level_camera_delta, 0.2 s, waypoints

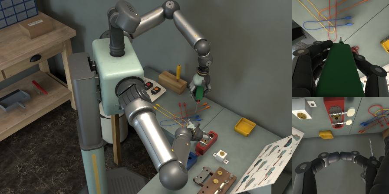R 313 1175 1072, 53 58 62, -76 0 65, 0, tips 0 -9 129, 23 91 138, 0 5 130, -23 91 138. L 316 1104 1286, -1 100 -1, 100 1 2, 36, tips 0 27 144, 23 -24 146, 0 -27 146, -23 -24 146. Base. Camera 1346, 1 66 75, 100 -2 0

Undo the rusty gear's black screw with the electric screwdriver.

R501500501500500500500t500501499i500500500m500497498r500500500 L529501450499525499485t500469486i500517495m500519495r500517495 B500500500
